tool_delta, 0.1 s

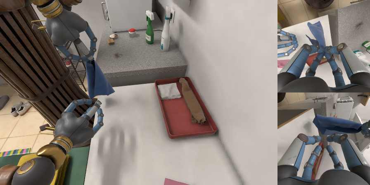R -216 438 325, 19 30 94, 74 -67 7, 34, tips 0 -27 179, 27 0 179, 0 27 179, -27 0 179. L -221 278 468, 18 96 23, -60 -8 80, 6, tips 0 14 175, 12 0 174, -1 -12 174, -10 3 173. Base. Camera 1419, -4 74 68, 100 5 0

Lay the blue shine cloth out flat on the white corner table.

R500505502500500500499t500500500i500500500m500500500r500500500 L500500501496501487494t500489493i482501487m501518488r515497489 B500500500
